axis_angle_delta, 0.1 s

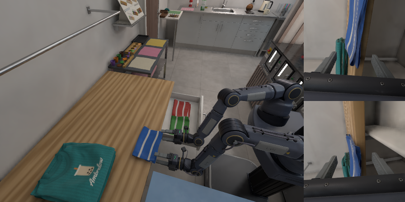R 695 106 830, 99 6 -14, -14 0 -99, 80. L 695 269 830, 99 0 -14, -14 0 -99, 80. Base. Camera 623 625 1650, 21 -69 -69, -96 -29 0

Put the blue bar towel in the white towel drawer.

right position: 1.2 0.0 -0.1; rotation: 0.06 -1.00 0.02 0.8
left position: 1.3 0.0 -0.1; rotation: 0.07 -1.00 -0.03 0.3
base: 0.0 0.0 0.0
